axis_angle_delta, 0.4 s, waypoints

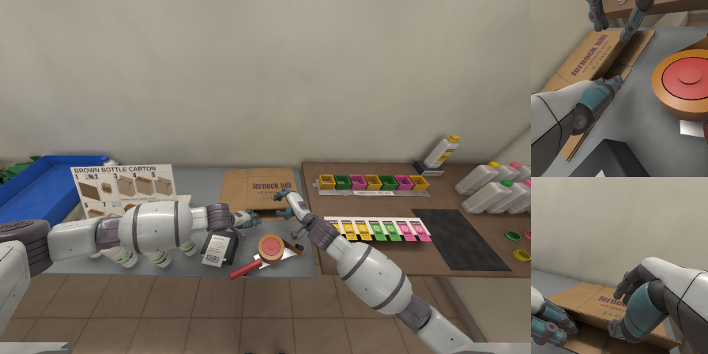R 598 -60 869, 42 52 -75, 86 3 51, 40, tips 21 28 153, 34 88 155, 9 88 154. L 500 111 776, -16 11 -98, -88 44 19, 35, tips 72 -128 92, 38 -177 119, 6 -189 126. Base. Head 0 46. Camera 131 0 1532, 70 0 -72, 0 -100 0

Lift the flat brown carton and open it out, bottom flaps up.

right position: 0.6 0.1 -1.0; rotation: -0.30 0.95 0.05 0.3; gripper: 3.9; thumb: 0.0 -0.1 0.0; index: 0.0 0.0 0.0; middle: 0.0 0.0 0.0
left position: -0.3 0.2 -0.9; rotation: 0.35 0.93 0.05 4.2; gripper: 2.0; thumb: 0.0 0.0 0.1; index: 0.0 0.0 -0.1; middle: 0.1 1.0 1.0
base: 0.0 0.0 0.0
head: 0.2 0.1
